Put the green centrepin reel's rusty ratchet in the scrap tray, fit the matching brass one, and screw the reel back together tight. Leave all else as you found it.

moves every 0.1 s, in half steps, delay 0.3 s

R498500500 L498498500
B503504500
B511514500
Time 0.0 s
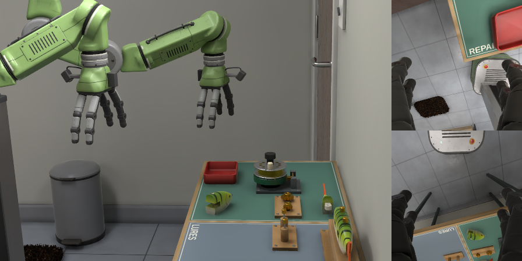C515 R442593606500600500540500591126t518426647i518574647m482574647r482426647e372556586 L511610691500600500459500409126t518574647i518426647m482426647r482574647e437564680

B521527500
B530538500
R513502508 B534544500
B534544501
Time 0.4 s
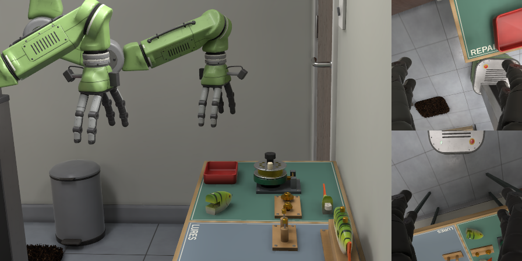C515 R446593608501600500540499591126t518426647i518574647m482574647r482426647e378556590 L515609693501600501459501409126t518574647i518426647m482426647r482574647e442564683

B529538501
B522527500
B511513500
hold
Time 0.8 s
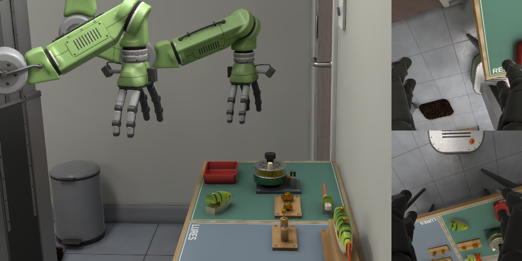C515 R467594619499600500540501592126t518426647i518574647m482574647r482426647e393556598 L535611704499600500460500408126t518574647i518426647m482426647r482574647e457564691

hold
hold
hold
hold
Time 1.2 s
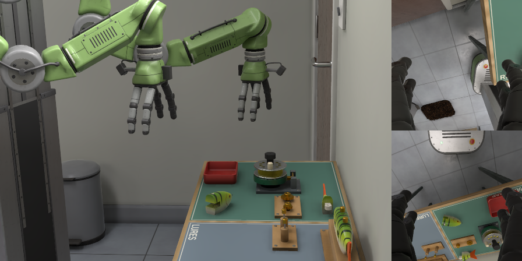C515 R471593621500600500540500592126t518426647i518574647m482574647r482426647e400556602 L540610706500600500460500408126t518574647i518426647m482426647r482574647e465564695

hold
hold
hold
hold
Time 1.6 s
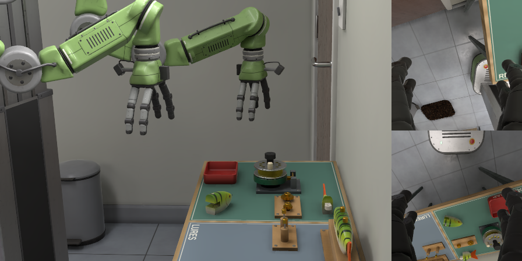C515 R471593621500600500540500592126t518426647i518574647m482574647r482426647e401556602 L540610706500600500460500408126t518574647i518426647m482426647r482574647e465564695

hold
hold
hold
hold
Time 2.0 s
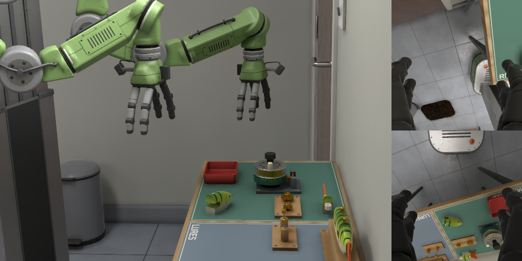C515 R471593621500600500540500592126t518426647i518574647m482574647r482426647e401556602 L540610706500600500460500408126t518574647i518426647m482426647r482574647e465564695

hold
hold
hold
hold
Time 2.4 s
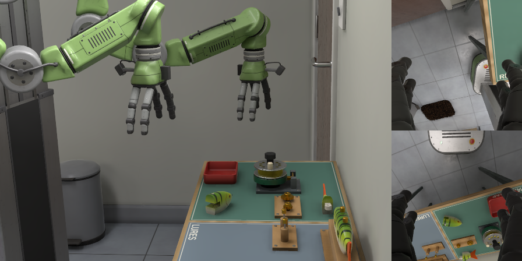C515 R471593621500600500540500592126t518426647i518574647m482574647r482426647e401556602 L540610706500600500460500408126t518574647i518426647m482426647r482574647e466564695

hold
hold
R546500503t500504500i500496500m500496500r500504500e549508512 L499498494500516500500t500495500i500505500m500505500r500495500e500498500
R586500504t500510500i500490500m500490500r500510500e588508522 L500498488500538500500t500490500i500510500m500510500r500490500e500496498
R577498486t500512500i500489500m500489500r500511500 L506500477502566500500t500488500i500512500m500512500r500488500
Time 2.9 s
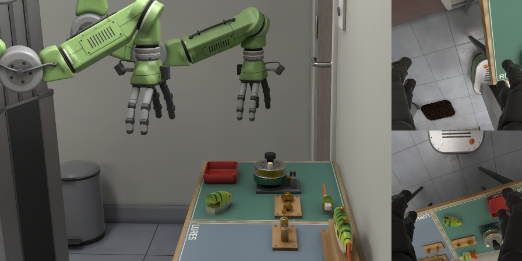C515 R471593621500600500540500592126t518426647i518574647m482574647r482426647e401556602 L540610706500600500460500408126t518574647i518426647m482426647r482574647e465564695

R539498462t500510500i500489500m500489500r500511500 L509500469502588500500t500490500i500511500m500511500r500489500
R508498449t500507500i500489500m500489500r500511500 L508500461502602500500t500493500i500511500m500511500r500489500
R498496449t500505500i500490500m500490500r500510500 L507498457500606500500t500495500i500511500m500511500r500489500
R502496462t500505500i500496500m500496500r500504500 L510496453500606500500t500495500i500511500m500511500r500489500
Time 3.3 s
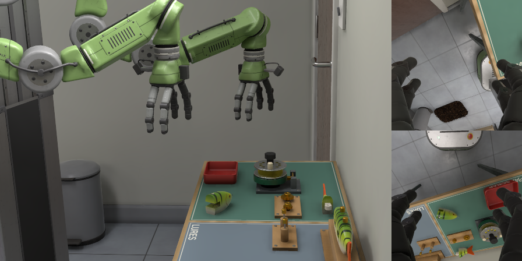C515 R483593621499600500540500592113t518436647i518564647m482564647r482436647e413556604 L541610704500600500438500421112t518564647i518436647m482436647r482564647e466563695

R512500478t500506500i500496500m500496500r500504500 L512498451502606500500t500494499i500511498m500511498r500489498
R512500490t500500501i500493500m500493500r500507500 L514502450502606500500t500493500i500511494m500511494r500489494
Rt500512500i500474498m500474498r500526498 L515502448502606500500t500492500i500512488m500512488r500488488
Rt500501500i500500499m500500499r500500499 L513500445500606500500t500491498i500513486m500513486r500487486
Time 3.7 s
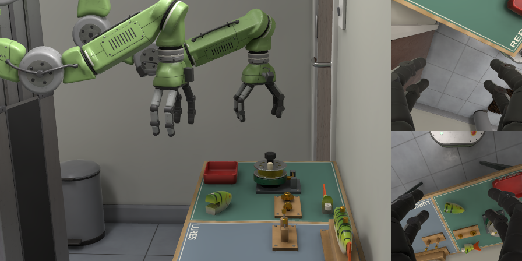C515 R485593612500600500540500592093t518444647i518553647m482553647r482447647e413557603 L543610696500600501402500482091t518556647i518449647m482449647r482551647e468566692

Rt500501499i500507500m500507500r500493500 L509498443500606500500t500491494i500511490m500511490r500489490
L506498438500606498500t500491491i500511495m500511495r500489495
L504500436500606498500t500491488
L503500434500606498500t500489490
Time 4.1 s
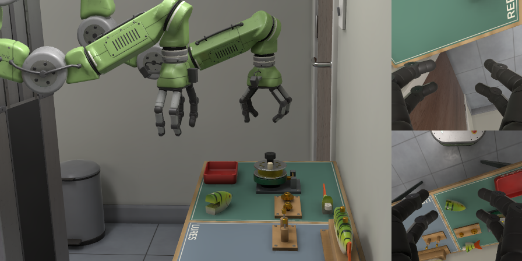C515 R487593610500600500540500592075t518451647i518542647m482542647r482458647e415557603 L547611684501600502422500562060t518544645i518468633m482468633r482532633e471568688

L501500433500608498500t500491494
L496500435500606500500t500492497
L494500436500606500500t500503502i500504499m500504499r500496499
L490500436498606498500t500494496i500513494m500513494r500487494
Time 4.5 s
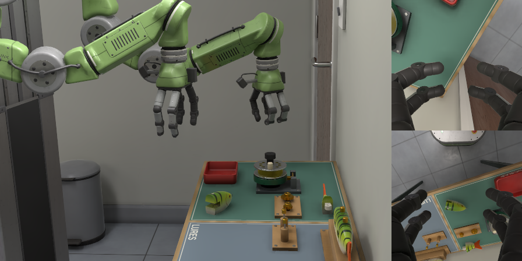C515 R487593610500600500540500592085t518449647i518550647m482550647r482450647e415557603 L548611670504600501485500599038t518530632i518476631m482476631r482524631e473570683

L488500437498606498500t500498498i500502499m500502499r500498499
L486498439498606500500t500495499i500496502m500496502r500504502
L485498441500606500500i500493503m500493503r500507503
L483500443498606500500t500499501
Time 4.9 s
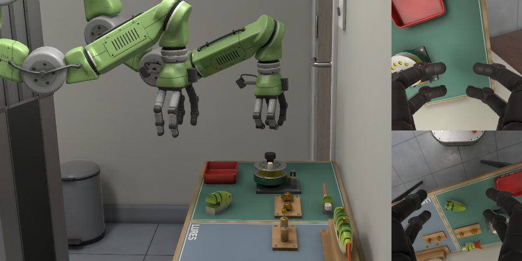C515 R487593610500600500540500592085t518449647i518551647m482551647r482449647e414557603 L547612659504600498549500587031t518528632i518481629m482481629r482519629e474571680

L480502446498606500500
L482500450498606500500
L481498454498606500500
L483498457498606500500
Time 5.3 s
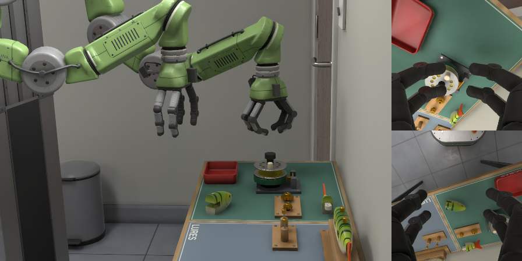C515 R487593610500600500540500592085t518449647i518551647m482551647r482449647e414557603 L544612645501600495598500521029t518523631i518478630m482478630r482522630e475572675

L482500459498606500500
L484500461500604502500
L487500466500600502500
L490500474498580502500
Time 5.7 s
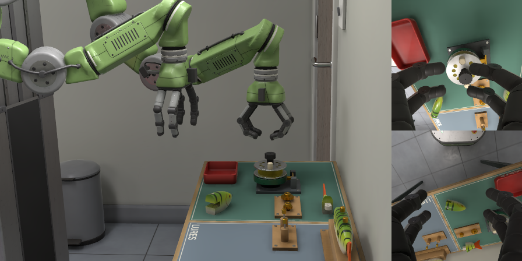C515 R487593610500600500540500592085t518449647i518551647m482551647r482449647e414557603 L540612636497600495586500449030t518523631i518477630m482477630r482523630e476572671

L493500483498554500500
L495498491500528500500
hold
hold
